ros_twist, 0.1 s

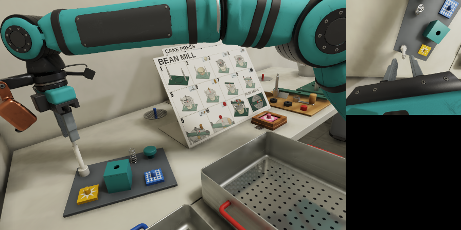R 970 -96 134, 0 0 -100, -72 70 0, 32. Camera 712 349 343, 0 -92 -40, -99 5 -11

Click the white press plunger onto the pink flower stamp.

twist: {linear: {x: 0.001, y: 0.001, z: -0.131}, angular: {x: 0.00, y: 0.00, z: 0.00}}
gripper: {position: 0.032}
